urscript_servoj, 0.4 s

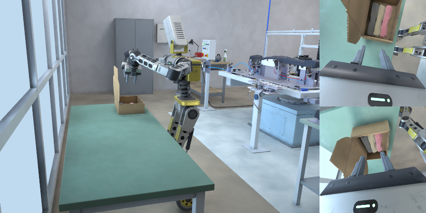R joints 72 62 -58 110 -74 82 -47, 422 -188 239, 8 52 -85, -99 -4 -11, 44. L joints 82 60 -64 103 106 -87 -44, 448 208 262, 9 -46 -88, -100 -4 -8, 42. Torso joints 461. Base. Camera 686 2169 580, -22 -94 -25, -98 22 2
servoj([1.2590, 1.0801, -1.0041, 1.9235, -1.2948, 1.4371, -0.8177]) # right
rq_move(153) # right
servoj([1.4297, 1.0454, -1.1138, 1.7984, 1.8554, -1.5120, -0.7695]) # left
rq_move(157) # left
set_torso([0.461])
set_base([0.000, 0.000, 0.0000])

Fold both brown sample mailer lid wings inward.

servoj([1.4141, 0.8904, -1.0341, 1.6416, -1.3055, 1.6629, -0.8290]) # right
servoj([1.4995, 0.8864, -1.1350, 1.6055, 1.8504, -1.6271, -0.7607]) # left
set_base([0.000, 0.000, -0.0005])
